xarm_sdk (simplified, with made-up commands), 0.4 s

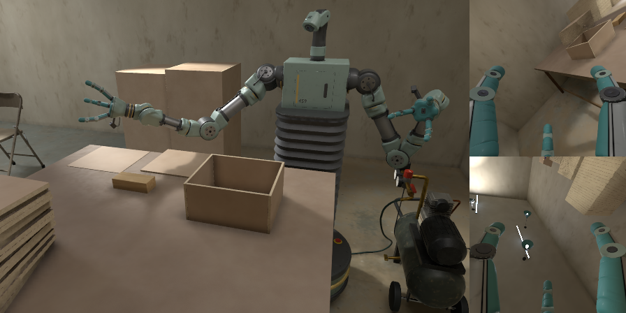R 516 -845 265, 54 -78 32, 77 61 18, 142, tips 0 -82 147, 71 41 147, -71 41 147. L 307 370 232, 89 -45 -7, -45 -88 -12, 142, tips 0 82 147, 71 -41 147, -71 -41 147. Camera 1561 86 570, -88 -27 -39, -29 96 -1
right.set_servo_cartesian([516.0, -845.5, 265.0, 29.5, 68.5, -23.9])
right.set_gripper_position(850)
right.move_thumb(0.0, -81.8, 146.7)
right.move_index(70.8, 40.8, 146.7)
right.move_middle(-70.8, 40.8, 146.7)
left.set_servo_cartesian([307.4, 369.8, 231.6, -120.8, -82.0, -86.2])
left.set_gripper_position(850)
left.move_thumb(0.0, 82.0, 146.6)
left.move_index(71.1, -41.0, 146.5)
left.move_middle(-71.1, -41.0, 146.5)

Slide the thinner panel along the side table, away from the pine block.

right.set_servo_cartesian([530.7, -880.5, 177.0, 93.9, 22.3, 32.7])
right.move_index(70.7, 40.8, 146.8)
right.move_middle(-70.7, 40.8, 146.8)
left.set_servo_cartesian([307.3, 369.9, 231.6, -120.4, -82.0, -86.6])
